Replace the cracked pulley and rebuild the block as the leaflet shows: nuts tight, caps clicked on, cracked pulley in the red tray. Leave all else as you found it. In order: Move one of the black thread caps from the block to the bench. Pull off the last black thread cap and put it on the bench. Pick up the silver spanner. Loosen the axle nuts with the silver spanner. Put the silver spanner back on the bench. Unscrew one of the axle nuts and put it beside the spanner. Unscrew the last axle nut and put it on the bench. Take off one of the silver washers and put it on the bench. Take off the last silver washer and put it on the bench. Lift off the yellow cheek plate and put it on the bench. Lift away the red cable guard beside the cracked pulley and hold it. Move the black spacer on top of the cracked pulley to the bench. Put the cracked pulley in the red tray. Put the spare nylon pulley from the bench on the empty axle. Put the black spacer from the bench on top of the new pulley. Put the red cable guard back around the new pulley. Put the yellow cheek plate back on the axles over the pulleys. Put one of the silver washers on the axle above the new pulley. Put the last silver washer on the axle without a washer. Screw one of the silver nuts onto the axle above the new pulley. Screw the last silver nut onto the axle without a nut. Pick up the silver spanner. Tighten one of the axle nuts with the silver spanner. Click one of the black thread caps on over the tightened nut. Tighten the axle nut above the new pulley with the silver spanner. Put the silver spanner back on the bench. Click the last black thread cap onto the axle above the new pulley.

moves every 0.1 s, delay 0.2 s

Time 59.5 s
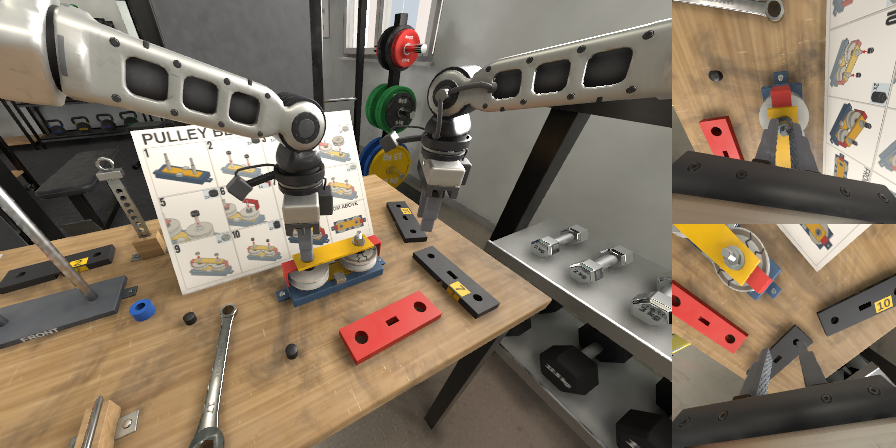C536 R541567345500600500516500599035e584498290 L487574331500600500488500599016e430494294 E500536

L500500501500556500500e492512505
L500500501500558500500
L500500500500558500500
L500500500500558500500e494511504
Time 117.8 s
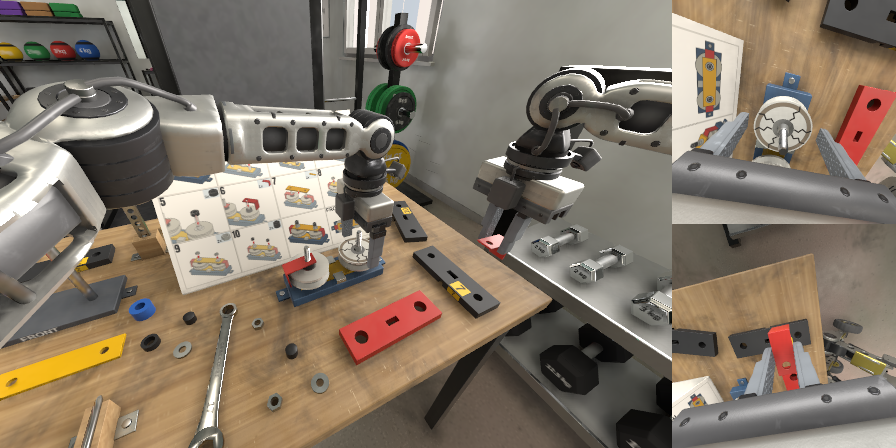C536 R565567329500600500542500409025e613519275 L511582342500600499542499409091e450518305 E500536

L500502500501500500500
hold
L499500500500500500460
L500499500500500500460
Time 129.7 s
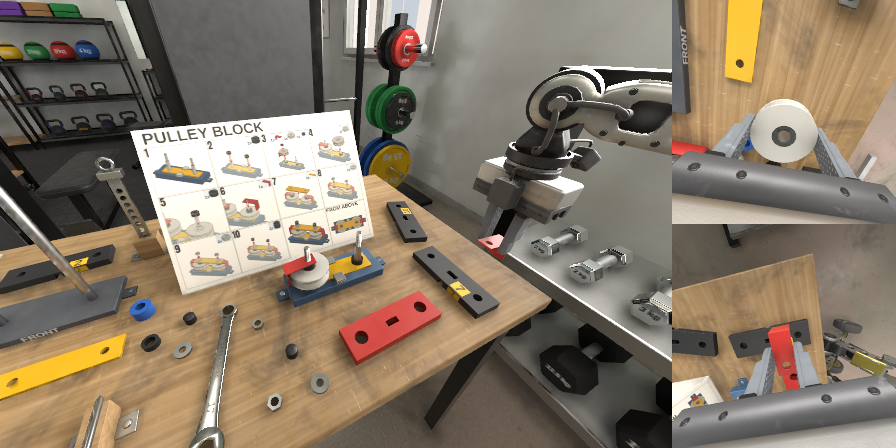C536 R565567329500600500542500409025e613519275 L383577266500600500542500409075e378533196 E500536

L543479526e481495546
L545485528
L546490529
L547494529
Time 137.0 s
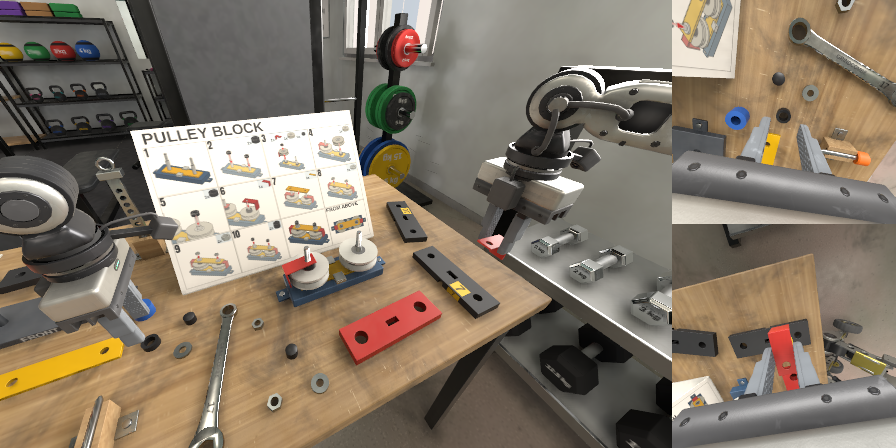C536 R565567329500600500542500409025e613519275 L427583303500600500542500409037e373534256 E500536

L500528500
L500521500
L500512500
hold
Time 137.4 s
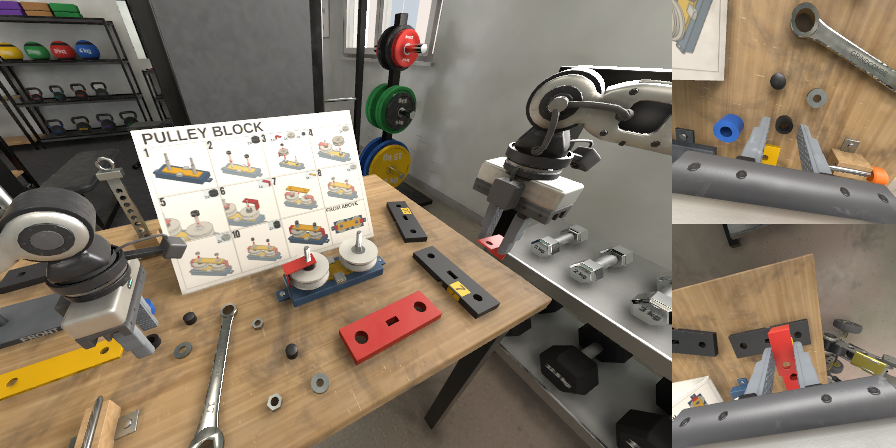C536 R565567329500600500542500409025e613519275 L427593303500600500542500409037e372536255 E500536

hold
L500500500500500500463
hold
hold
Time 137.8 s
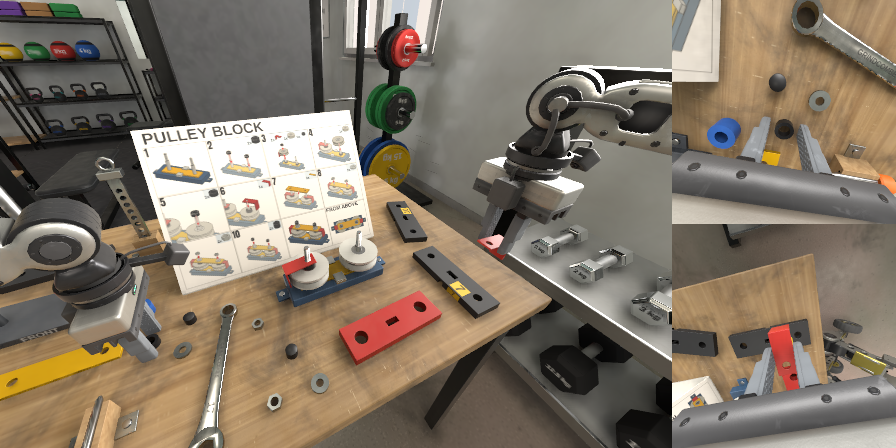C536 R565567329500600500542500409025e613519275 L427595303500600500542500409035e372537255 E500536

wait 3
L500493500
L500484500e499492501
L500475500
L501469500
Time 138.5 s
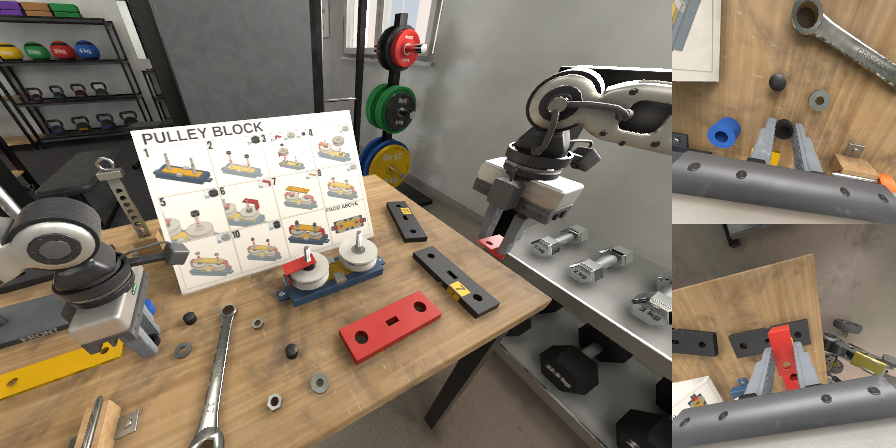C536 R565567329500600500542500409025e613519275 L427593303500600500542500409023e372536255 E500536

L507462503
L514457507
L524461512
L534469516
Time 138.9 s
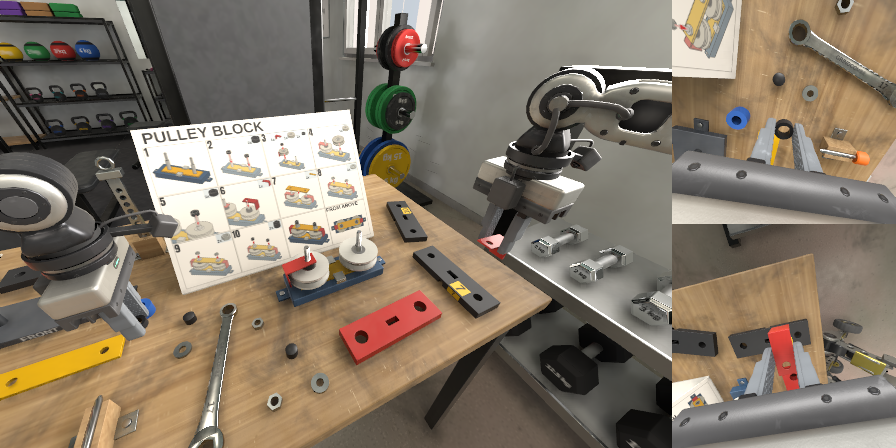C536 R565567329500600500542500409025e613519275 L428580303500600500542500409023e373533257 E500536

L540478519
L543484521
L545490521e534487540
L546493522
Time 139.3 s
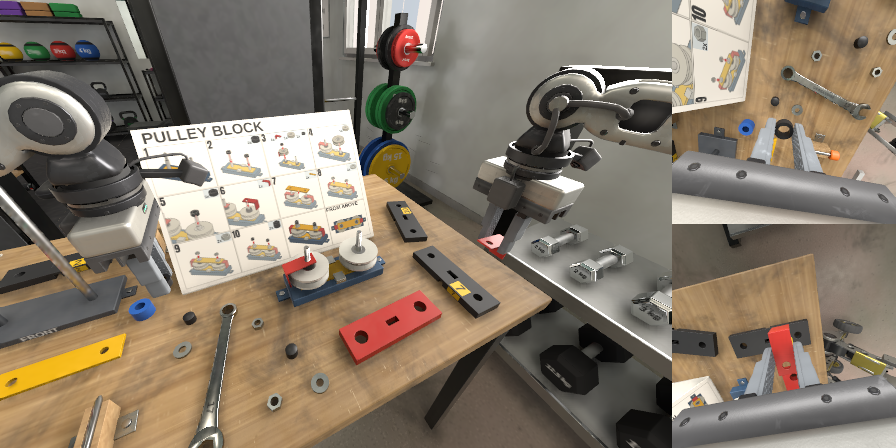C536 R565567329500600500542500409025e613519275 L442566310500600500542500409023e382528274 E500536

L546495522
L545498522
L545499522
L546500522
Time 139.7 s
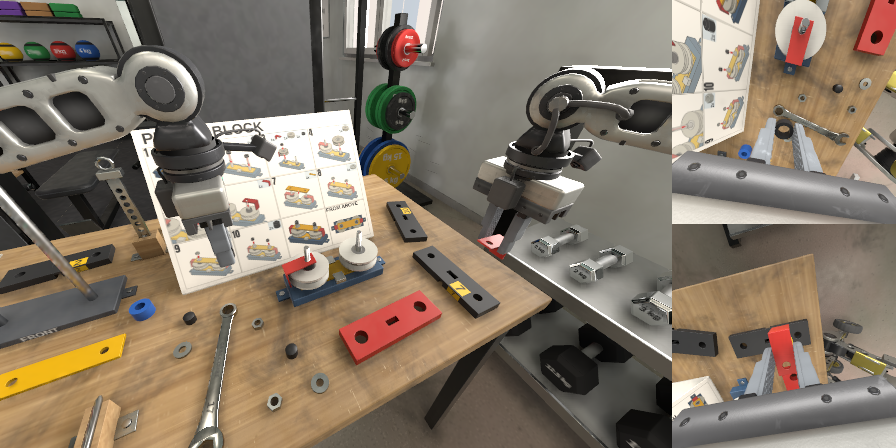C536 R565567329500600500542500409025e613519275 L464562320500600499542499409023e402523293 E500536

L546501522
L546501522e545494516
L546500523501500500500
L545500523
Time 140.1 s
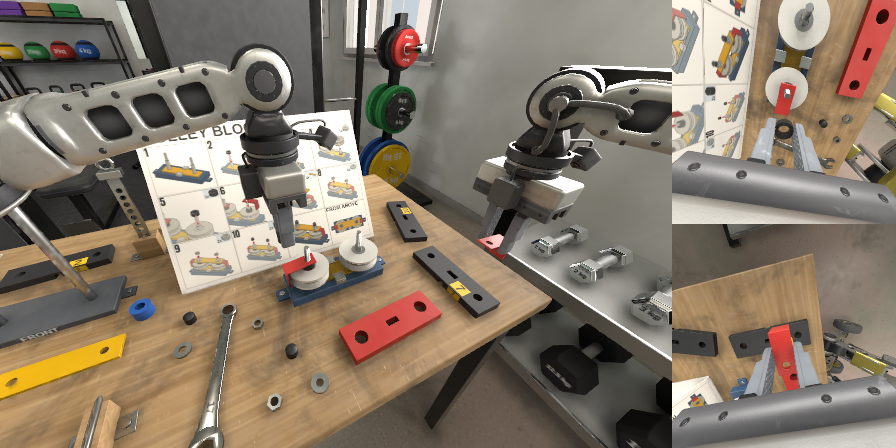C536 R565567329500600500542500409025e613519275 L484562329500600499542499409023e422521302 E500536

L543503521
L539506519
L528511515
L517515510
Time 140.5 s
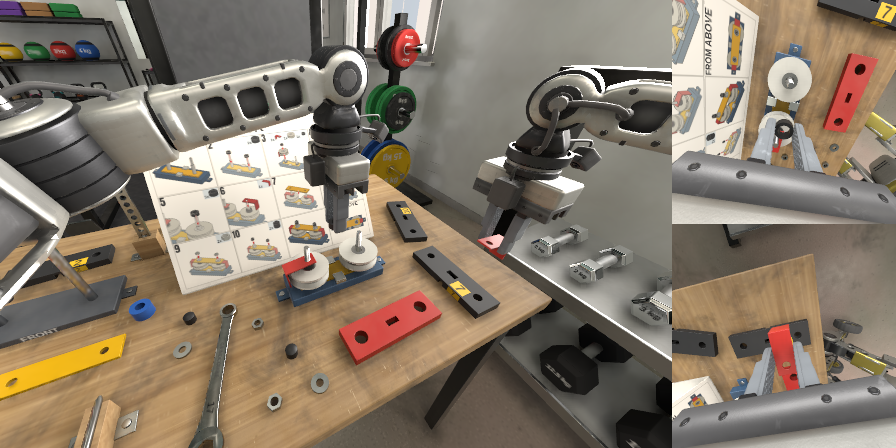C536 R565567329500600500542500409025e613519275 L502562338500600499542499409023e439520305 E500536

L507518505
L502521501
L500523501
L500524501e497510501
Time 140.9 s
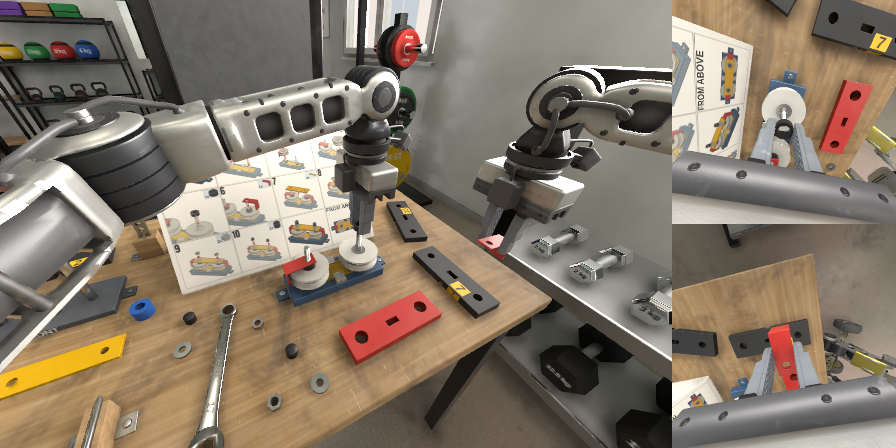C536 R565567329500600500542500409025e613519275 L511568342500600500542500409023e449523306 E500536

L500521500e498508501
L500516500e498505500
L500509500e499502500
Le499502500
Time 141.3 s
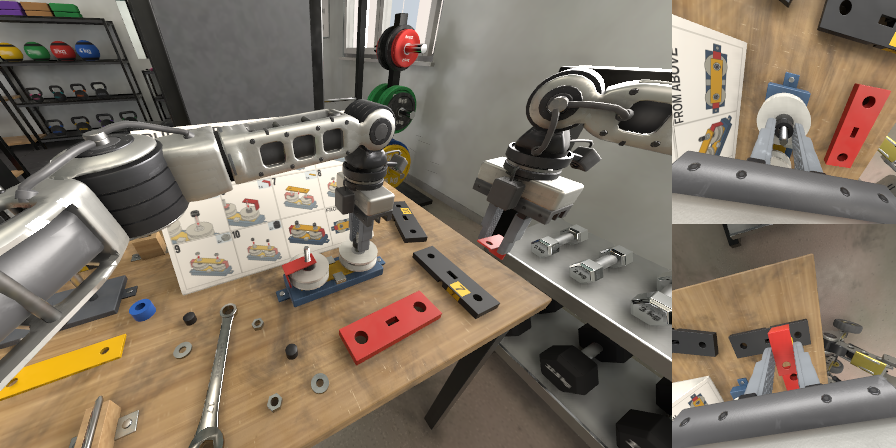C536 R565567329500600500542500409025e613519275 L511578342500600500542500409023e448528306 E500536

hold
hold
L500500500500500500514
hold
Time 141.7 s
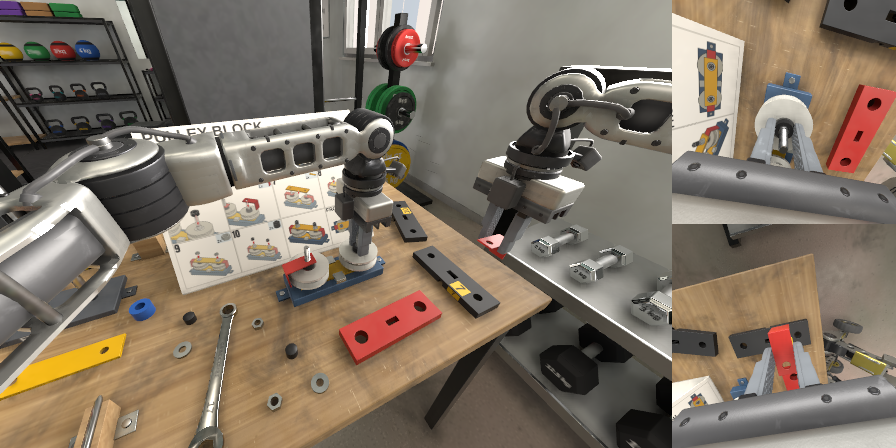C536 R565567329500600500542500409025e613519275 L511580342500600500542500409023e448529306 E500536

hold
hold
L500498500
L500492500
R499499500 L500484500
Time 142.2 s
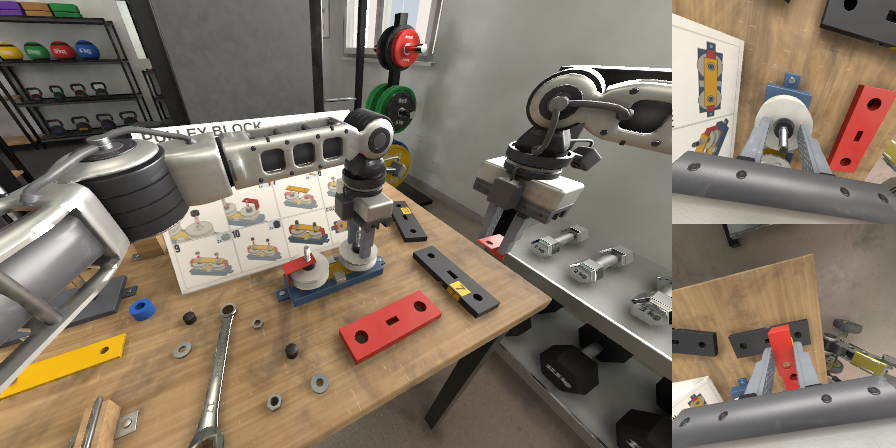C536 R565567329500600500542500409025e613519275 L511580342500600500542500409037e448529306 E500536

R491494502 L500474500
R481490506 L497467499500500500517
R466492510 L482470492
R454496512 L466477485
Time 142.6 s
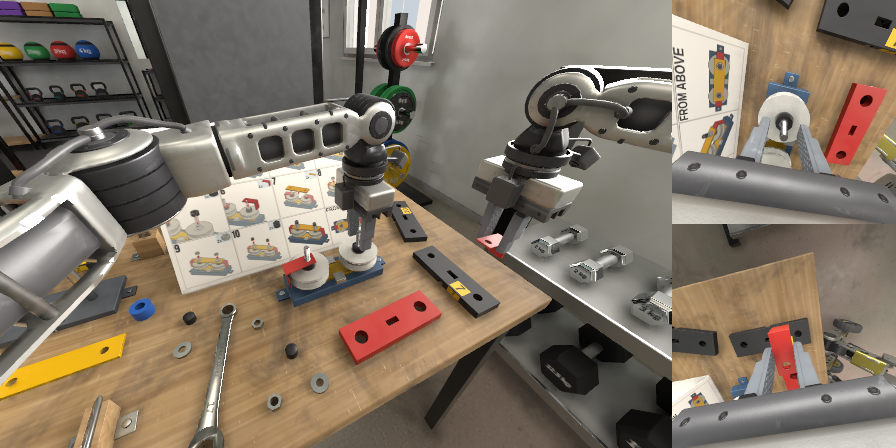C536 R563565330500600500542500409025e610517278 L510572342500600500542500409037e448524306 E500536

R448499514 L455487481e449492495
R448499515 L451495479
R447500515e459493525 L450500478
R447501514 L450501478
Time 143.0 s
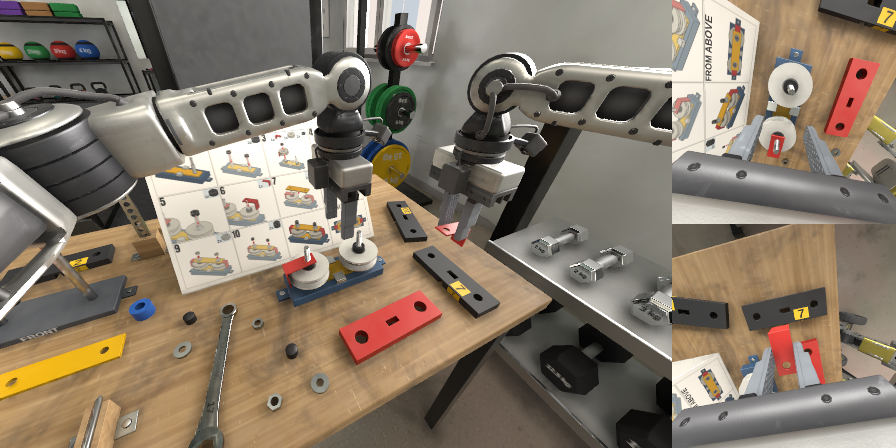C536 R546564335500600499542499409025e600515288 L498563337500600501542501409054e434521305 E500536

R451503513 L449501477
R457506512 L449501477
R469510509 L449501478
R482513505 L450500478e456504469
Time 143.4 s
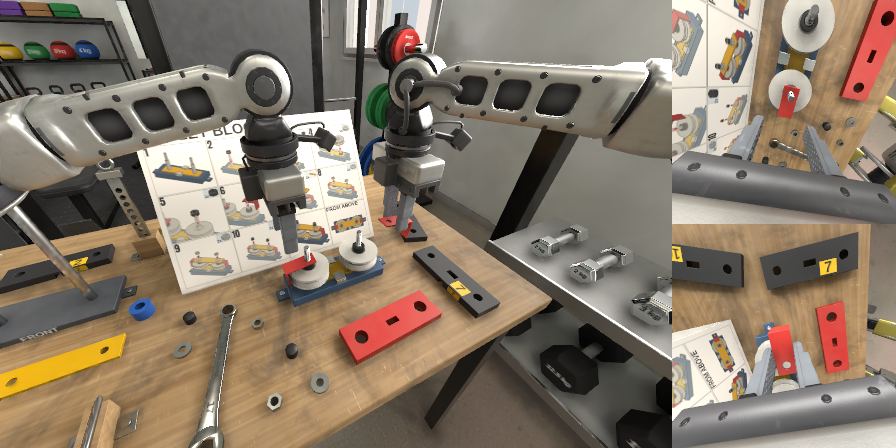C536 R521565342500600499542499409025e577513300 L473563326500600501542501409054e406523296 E500536

R492512502 L450500477e458504465
R498508501 L450501477e461506462
R500506500 L449501478e464505458
R501506500 L450501478
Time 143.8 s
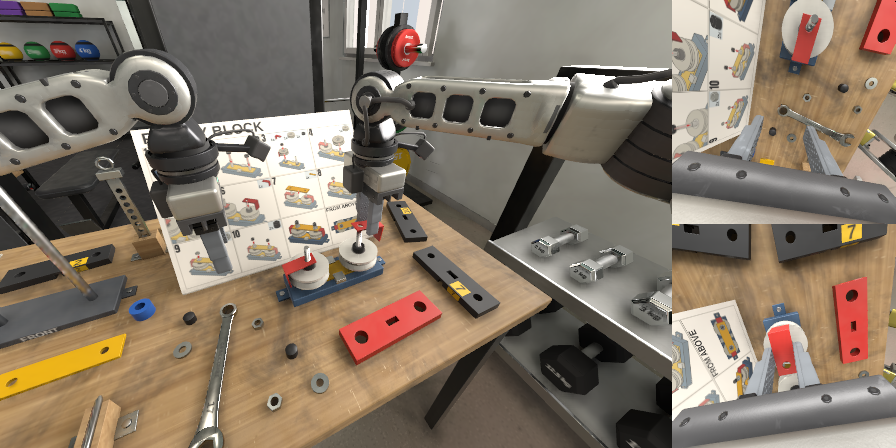C536 R514569344500600499542500409025e573515302 L454563318500600501542501409054e392525285 E500536

R500505500 L450502478
R500505500 L450504479
L451507479
L452510479
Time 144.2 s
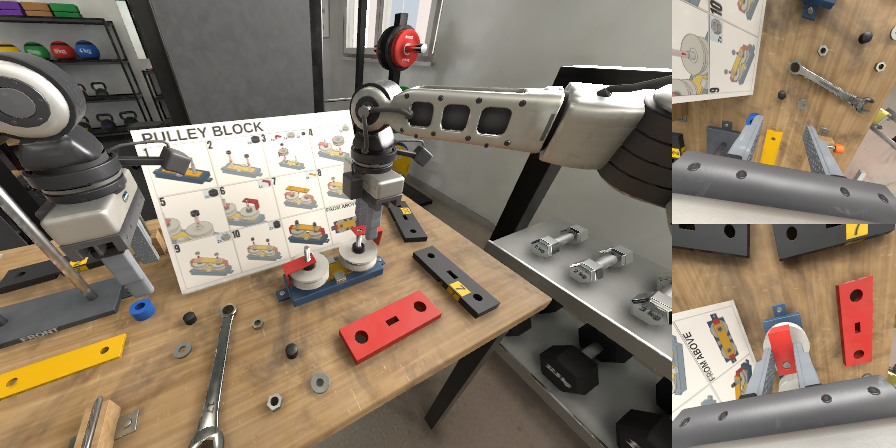C536 R514572344500600500542500409025e573517302 L432564308500600501542500409054e377528266 E500536

L453515479
L456521481
L465528485
L476531489
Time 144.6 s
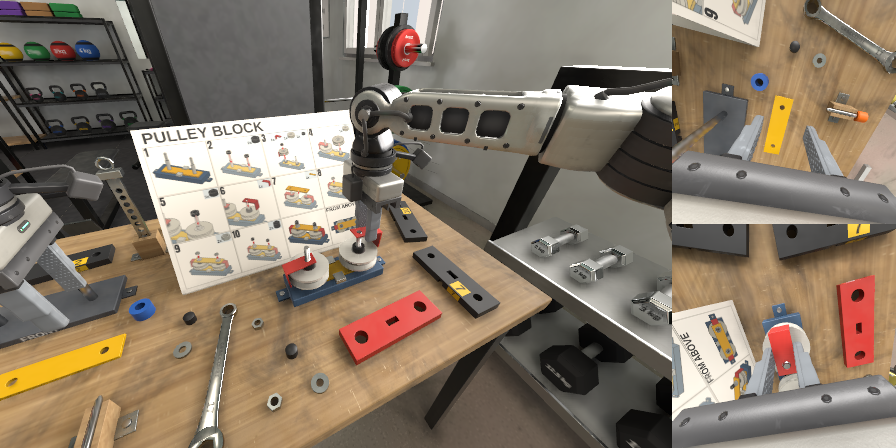C536 R514573344500600500542500409025e573517302 L411568299500600500542500409054e370532243 E500536

L487527494
L495520498
L498511500
hold
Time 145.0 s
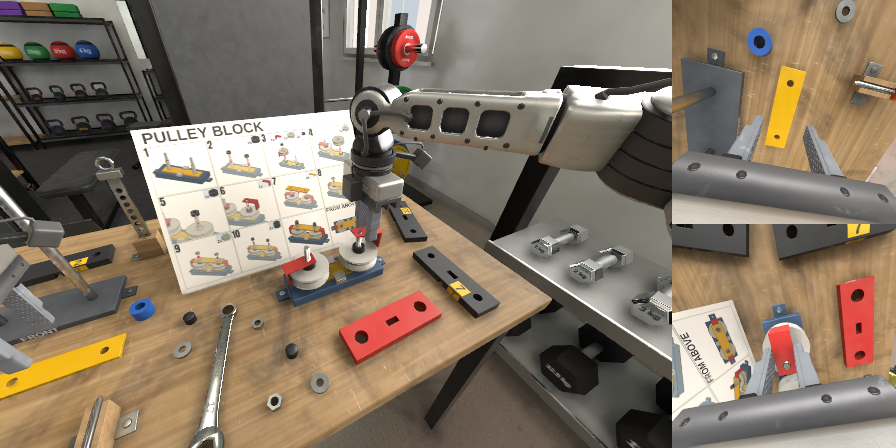C536 R514572344500600500542500409025e573517302 L400580294500600500542500409054e369534230 E500536

L500500500
hold
R500502500 L500502500
R500508500 L500513500
R500515500 L500525500
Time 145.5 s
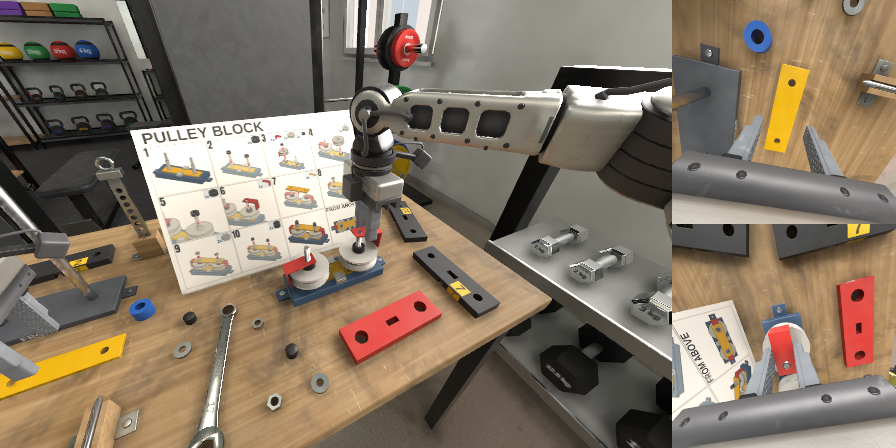C536 R514572344500600500542500409025e573517302 L399583294500600500542500409054e369534229 E500536

R501518500 L500527500
R501522500 L500522501
R500508500 L500512500
R500502500501500500515 L500503500500500500460
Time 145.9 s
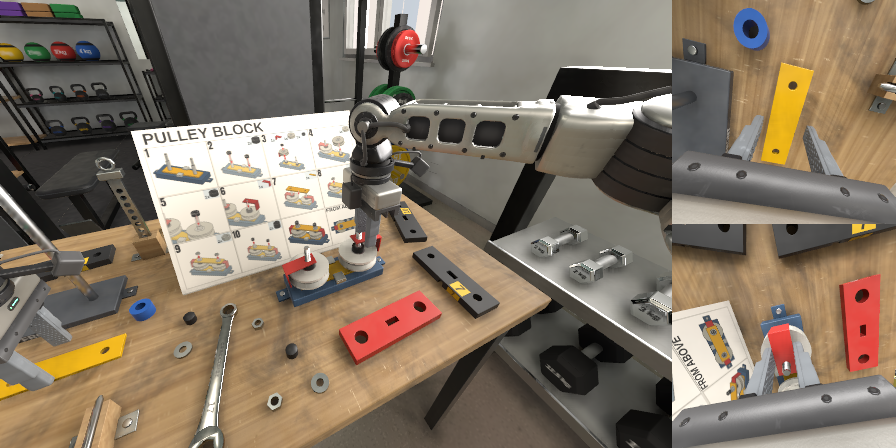C536 R514577344500600500542499409026e573519303 L399592294500600500542500409054e369534229 E500536

L500500500500500500460
R500500500500500500500 L500500500500500500460
hold
R500498500
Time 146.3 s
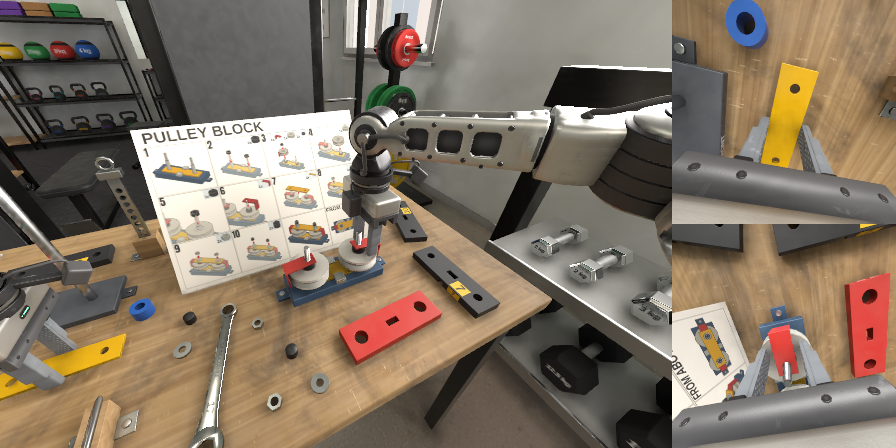C536 R514580344500600500542500409040e573520303 L399595294500600500542500409040e369534229 E500536

R500492500
R500484500
R500475500
R499468498500499500497
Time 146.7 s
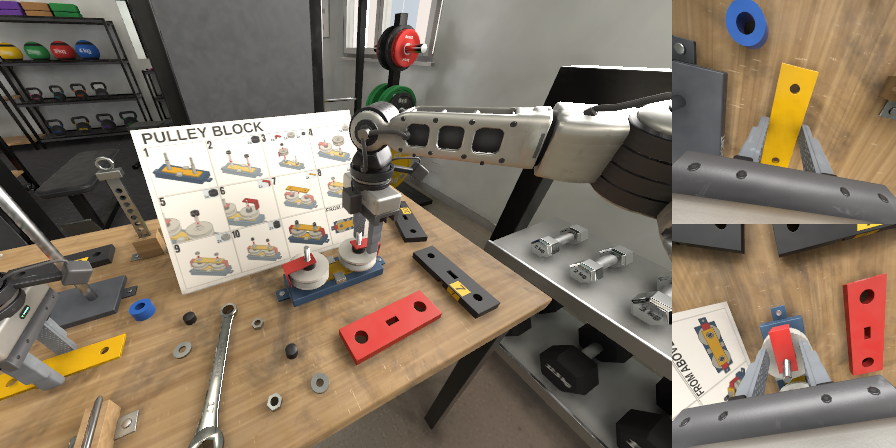C536 R514577344500600500542500409040e573520303 L399595294500600500542500409040e369534229 E500536

R496463489500490500500
R492463478500480500500
R488473467500476500500e503483494
R485485458500476500500
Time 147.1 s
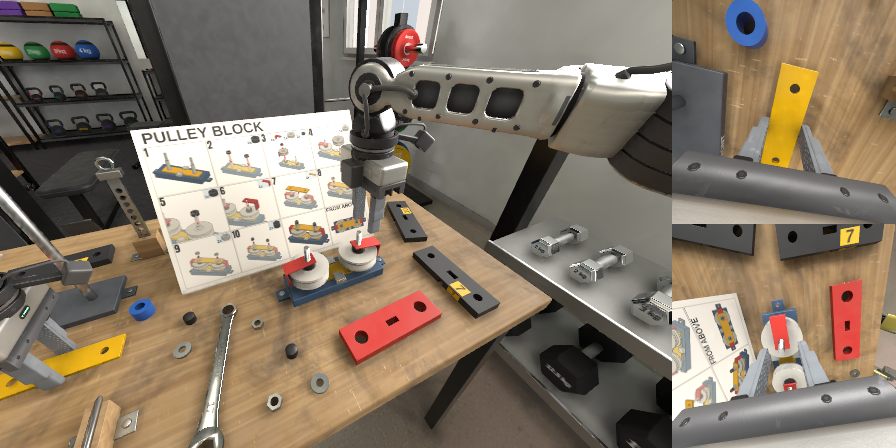C536 R513563340500600500551500414037e573514301 L399595294500600500542500409040e369534229 E500536

R484494453499476500500
R484499452499476499500
R483503452500476500500
R482507452500476500500
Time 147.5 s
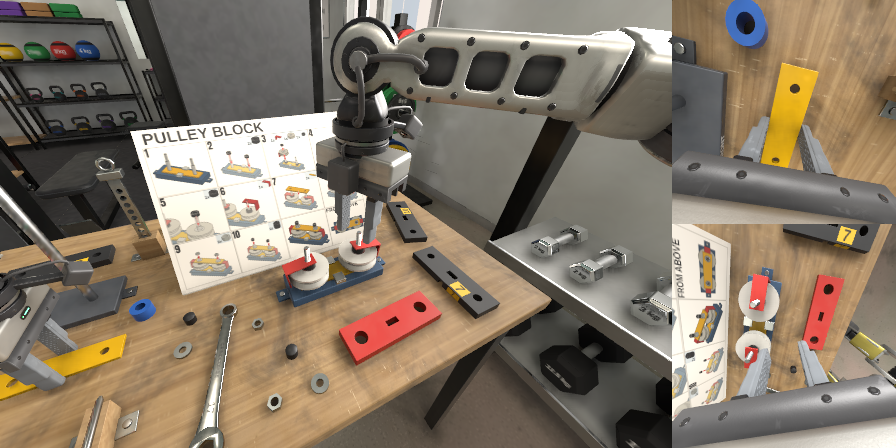C536 R506557322500600500579500439037e575509299 L399595294500600500542500409040e369534229 E500536

R484513454499476500500e489501503
R484519456499476500500e487503504
R487528461499476500500
R489534468499476500500
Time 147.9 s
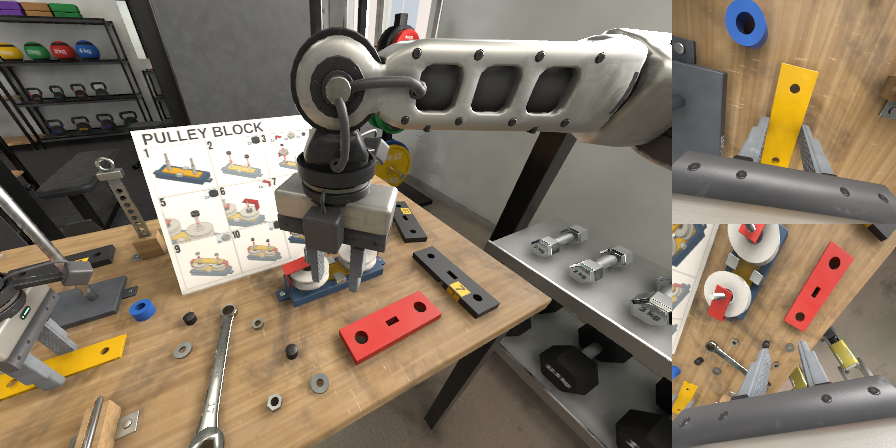C536 R499561302500600501596500471037e572508300 L399595294500600500542500409040e369534229 E500536

R492537478499478500500
R495535487500482500500
R498528494500487500500
R499519498500491501500
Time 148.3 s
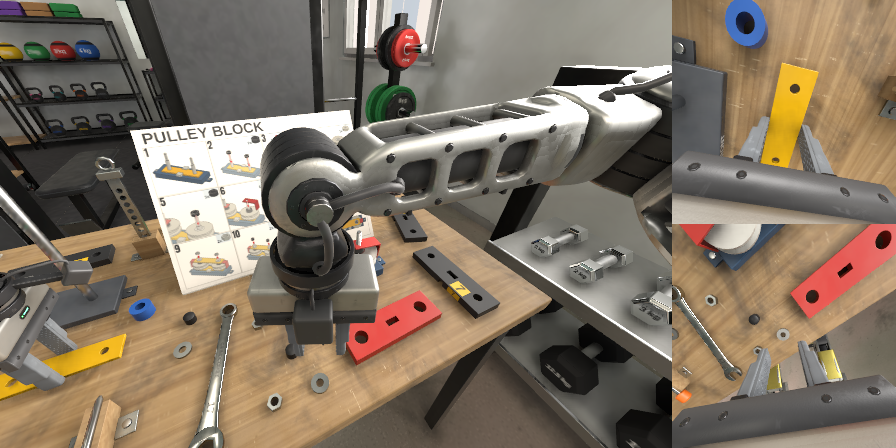C536 R494576289500600500600500505037e565514303 L399595294500600500542500409040e369534229 E500536

R500510500500495501500
hold
R500500500
hold
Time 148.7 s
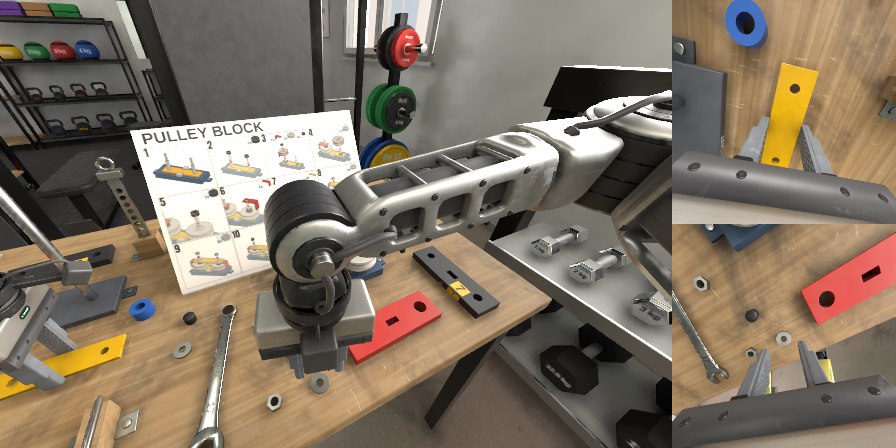C536 R494583288500600500599500517037e564520305 L399595294500600500542500409040e369534229 E500536

R500501500 L500499500
R500507500 L500493500
R499514500 L500484500
R499519499 L500475501
R500521499 L501467501
R500519500 L507458503
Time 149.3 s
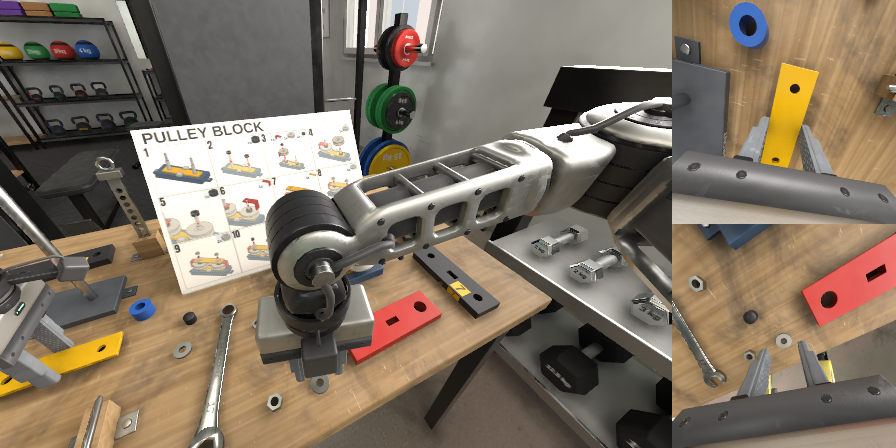C536 R494586288500600500599500517037e564522305 L399592294500600500542500409040e369534229 E500536

R500514500 L516454507
R500508500500500500500 L528460512
R501503500500500499463 L537469516
Re500500500 L543478519e508491549
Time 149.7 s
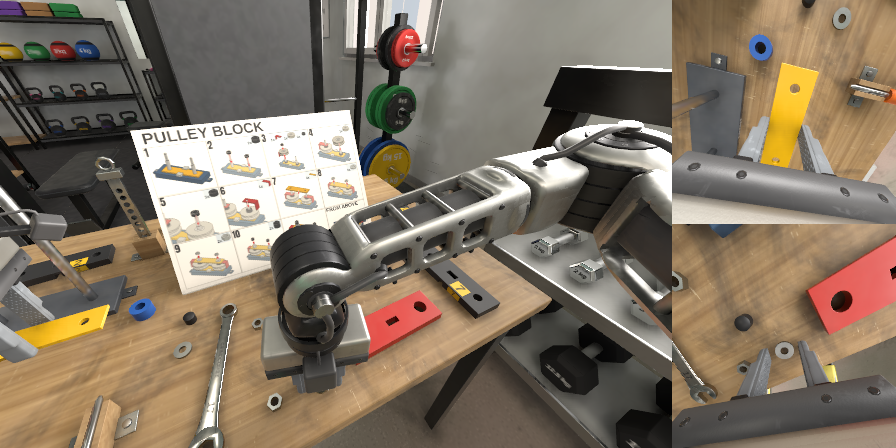C536 R494594288500600500599500517037e562526306 L404572296500600500542500409040e369533238 E500536

R500500500500500500500e500496500 L547484521e512488550
L548488521e517488551
L549493521e521490550
L549496521
